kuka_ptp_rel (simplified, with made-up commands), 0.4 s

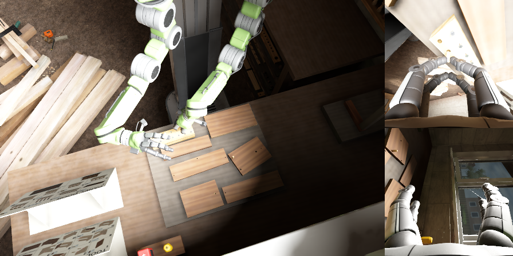R joints 45 -15 83 19 137 -130 -45, 517 -294 1121, 53 85 0, 0 0 100, 126, tips 18 -75 146, 18 74 147, -18 74 147, -18 -74 147. L joints -47 2 45 57 63 -124 -121, 347 -211 912, -20 -28 -94, 81 -58 0, 3, tips 18 8 146, 18 -11 146, -18 -6 145, -18 5 145. Torso joints 772. Base. Camera 901 -286 2208, -37 9 -92, 29 96 -2

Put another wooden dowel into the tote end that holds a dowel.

R: PTP_REL {A1 -0.05, A2 0.05, A3 -0.05, A4 -0.01, A5 -0.07, A6 0.08, A7 -0.04}
L: PTP_REL {A1 3.70, A2 0.48, A3 6.18, A4 -2.61, A5 3.37, A6 -7.98, A7 7.80}
L: GRIP(0.0)
